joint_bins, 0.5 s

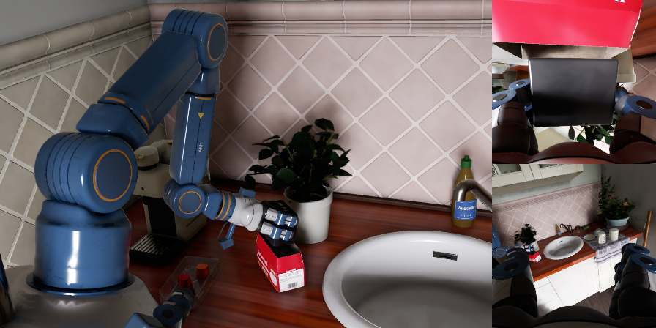R joints 22 21 1 134 80 69 -55, 398 -91 385, 34 94 -7, 90 -35 -25, 115, tips 0 -72 116, 15 70 117, -15 70 117. L joints 82 40 -12 134 141 78 90, 140 589 135, 58 67 -46, -77 63 -5, 80, tips 0 51 116, 15 -50 117, -15 -53 117. Torso joints 341. Camera 626 -460 740, -43 82 -38, 90 43 -8

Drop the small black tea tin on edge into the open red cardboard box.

128 128 128 128 128 128 128 255 128 128 128 128 128 128 128 128 128 131 140 130 121 129 138 125 145 128 128 128 128 128 128 128 128 128 128
